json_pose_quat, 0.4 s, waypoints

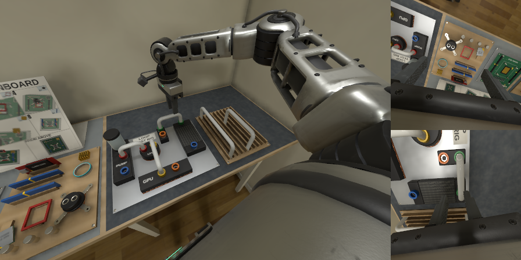R 519 -200 141, -1 0 -100, 100 3 -1, 32. L 389 238 294, 0 0 -100, 0 100 0, 110. Base. Head -33 47. Camera 107 -43 471, 57 -37 -73, -54 -84 0
{"right": {"position": [0.519, -0.200, 0.141], "rotation": [0.004, -0.698, -0.716, 0.002], "gripper": 0.032}, "left": {"position": [0.389, 0.238, 0.294], "rotation": [0.000, 0.001, -1.000, 0.000], "gripper": 0.110}, "base": [0.000, 0.000, 0.000], "head": [-0.575, 0.819]}

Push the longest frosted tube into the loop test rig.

{"right": {"position": [0.483, -0.244, 0.140], "rotation": [0.002, -0.523, -0.852, 0.001]}}
